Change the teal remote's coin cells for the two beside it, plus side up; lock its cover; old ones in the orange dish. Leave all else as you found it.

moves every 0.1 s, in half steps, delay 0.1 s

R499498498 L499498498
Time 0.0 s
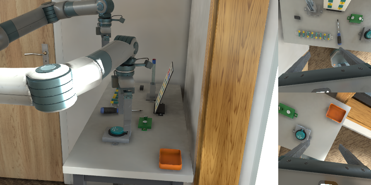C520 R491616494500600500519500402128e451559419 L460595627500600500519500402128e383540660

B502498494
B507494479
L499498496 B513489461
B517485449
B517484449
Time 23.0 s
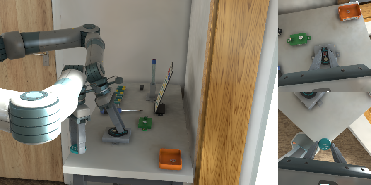C520 R451639484500600500555500417055e446569400 L487645534542591497492500400027e441562616

hold
L498498501500500500494
hold
L498500501500500500494
L498500501500500500494
hold
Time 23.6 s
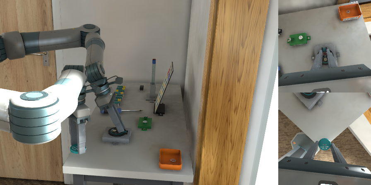C520 R451639484500600500555500417055e446569400 L487645534542591497492500400019e441562616

hold
L497498499500500500494
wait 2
L499480498
L502462496e499474498
L522450478e509468477
L543452457e521472455
L569468433e536486424
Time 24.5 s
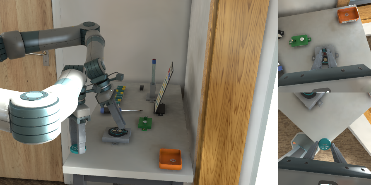C520 R451639484500600500555500417055e446569400 L489640532542591497492500400019e441559615

L585482415e542498408
L594492407e545508394
L598496402e542512389
L599498403
L599498403
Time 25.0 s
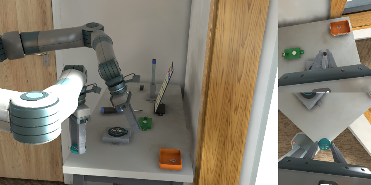C520 R451639484500600500555500417055e446569400 L506638516541591497492500400019e448557598

L599500403
L599500403
L597502404
L592506411
L570518432e505534389
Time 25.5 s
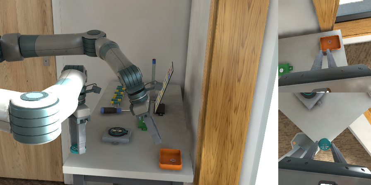C520 R451639484500600500555500417055e446569400 L525638497541591497492500400019e454562574

L546528457
L521526481
hold
hold
hold
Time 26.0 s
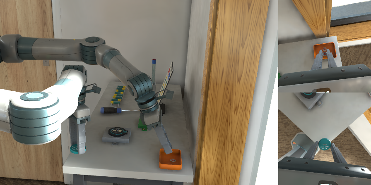C520 R451639484500600500555500417055e446569400 L533642489542591497492500400019e454567560

L497500499
hold
L498500501
L497510502
L497522502
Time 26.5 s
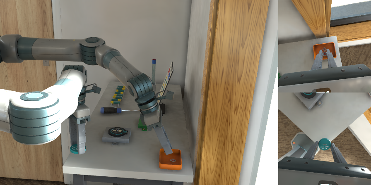C520 R451639484500600500555500417055e446569400 L533643489542591497492500400019e454567559

L497534502
L498538501
L498534501
L498528501
L497518502
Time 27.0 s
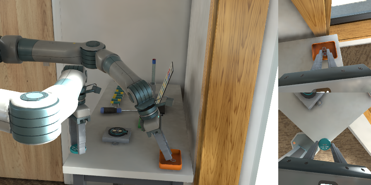C520 R451639484500600500555500417055e446569400 L533649489542591497492500400019e454571559

hold
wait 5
L498496504
hold
hold
hold
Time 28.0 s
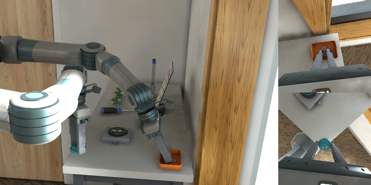C520 R451639484500600500555500417055e446569400 L533651489542591497492500400019e454573559

L497498502
hold
hold
L497498502500500500510
L497498502500500500508
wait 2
L498486501
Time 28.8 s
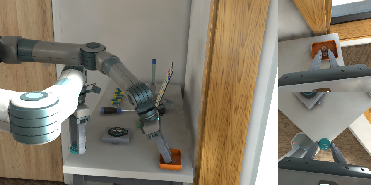C520 R451639484500600500555500417055e446569400 L532651490542591497492500400027e454572559

L498468501
Re502502499 L495442511e501466512
L489420531e500452536
L480422561e497448572
L472444595e493458605
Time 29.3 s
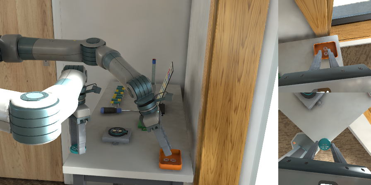C520 R451639484500600500555500417055e446569400 L532643492542591497492500400027e454568561

L464468620e487468626
L460484632500500500500
L458492636
L456494637
L456496637e462492631
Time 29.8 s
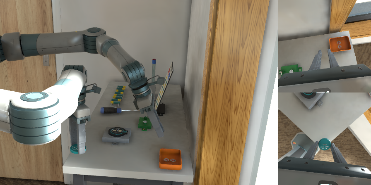C520 R451639484500600500555500417055e446569399 L526637514543590497492500400027e452561584

L457496638e457492624
L459496637e451492621
L459494637
L459496635
L458498633
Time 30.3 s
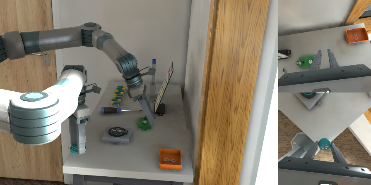C520 R451639484500600500555500417055e446569399 L519636541543590497492500400027e444559610

L464508612e446510589
L474522580e462510559
L484528544e481514529
L492522520
hold
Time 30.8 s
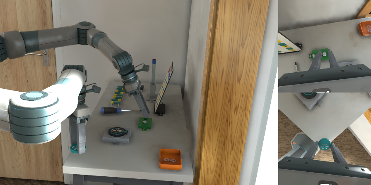C520 R451639484500600500555500417055e446569400 L514640559542591496492500400027e434560627

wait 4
L499498498
hold
L499498496
hold
hold
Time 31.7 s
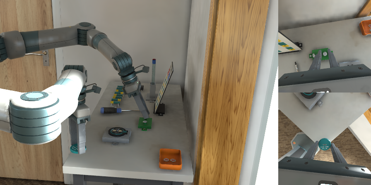C520 R451639484500600500555500417055e446569400 L514641559542591497492500400027e434561627

hold
L497498499
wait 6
L498512501
L499528503
L498536504
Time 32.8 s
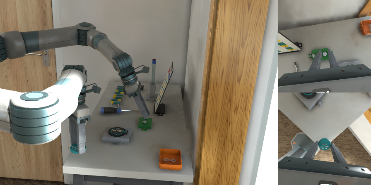C520 R451639484500600500555500417055e446569400 L514641559542591497492500400027e434561627

L498534501
L498522501
hold
L497502499
hold
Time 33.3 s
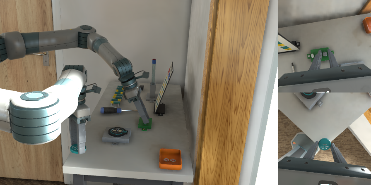C520 R451639484500600500555500417055e446569400 L514647560542591497492500400027e435565627

hold
hold
L497498499500500500494
hold
L497498499500500500494
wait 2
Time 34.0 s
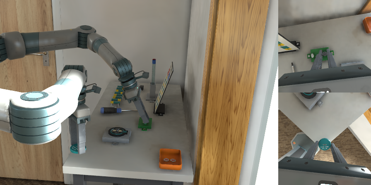C520 R451639484500600500555500417055e446569400 L514647560542591497492500400019e434565627

hold
L499480498500500500494
L496462498
L485446484e499470498
L467442469e501466494
L444456444e507468486
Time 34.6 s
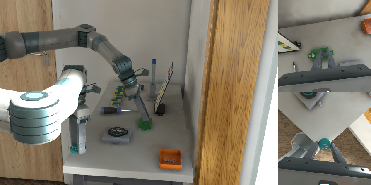C520 R451639484500600500555500417055e446569400 L513643559542591497492500400019e434563627

L426474424
L413488411
L408496408
L407498406
L411504413
